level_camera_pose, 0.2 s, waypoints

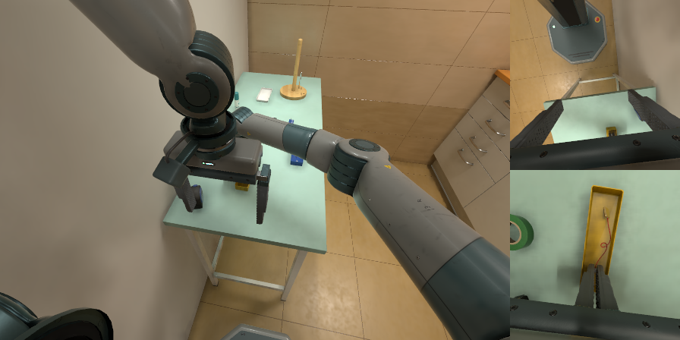R -42 626 528, 0 100 0, 97 0 -23, 5. L -58 358 225, 0 100 0, -98 0 19, 128. Camera 1497, 0 74 68, 100 0 0
R490656382500600500597500477005 L485590306500600500402500519128

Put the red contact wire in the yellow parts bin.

R490658382500600500597500477020
